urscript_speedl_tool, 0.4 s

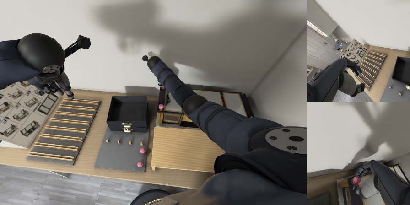R 60 623 634, -8 99 -7, 76 10 64, 26, tips 13 27 124, 24 68 125, 6 69 125, -10 43 56, -22 42 51. L -296 352 315, 0 100 -1, 82 0 -57, 29, tips 15 -25 124, 24 -68 125, 7 -69 125, -10 -40 66, -21 -39 60. Base. Head -25 52. Camera 827, 0 79 62, 100 0 0

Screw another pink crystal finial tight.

speedl(in_tool([-0.002, 0.000, 0.001, 0.01, -0.20, -1.97]), a=5) # right
rq_move(159) # right
set_thumb([0.003, -0.011, 0.000]) # right
set_index([0.000, 0.007, 0.000]) # right
set_middle([0.001, 0.005, 0.000]) # right
set_ring([0.000, -0.004, 0.015]) # right
set_little([0.000, -0.005, 0.015]) # right
speedl(in_tool([0.000, 0.000, 0.000, 0.00, 0.00, 0.00]), a=5) # left
rq_move(178) # left
set_thumb([0.000, 0.000, 0.000]) # left
set_index([0.000, 0.000, 0.000]) # left
set_middle([0.000, 0.000, 0.000]) # left
set_ring([0.000, 0.000, 0.000]) # left
set_little([0.000, 0.000, 0.000]) # left
set_base([0.000, 0.000, 0.000])
set_head([0.00, 0.00])
